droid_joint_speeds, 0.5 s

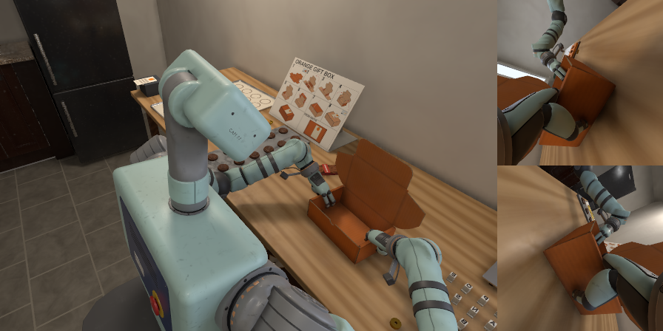R joints 43 46 -41 97 94 -55 -38, 517 -109 20, 36 14 -92, 7 98 18, 4, tips 8 31 101, 17 47 103, 3 48 102. L joints 39 21 -10 84 96 -96 -47, 536 105 21, 31 -19 -93, 10 98 -17, 3, tips 11 -36 101, 19 -52 105, 3 -52 107. Torso joints 261. Base. Camera -104 -369 757, 45 66 -61, 82 -57 0

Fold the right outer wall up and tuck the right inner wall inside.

[0.00, 0.03, 0.00, 0.06, -0.01, -0.01, 0.05, 0.89, -0.015, -0.041, 0.014, 0.000, 0.024, 0.008, 0.000, 0.012, 0.003, -0.02, 0.01, 0.00, 0.02, 0.00, 0.00, 0.00, 0.90, -0.011, 0.060, 0.036, 0.002, -0.027, 0.009, -0.002, -0.026, 0.009, 0.000, 0.000, 0.000, 0.000]
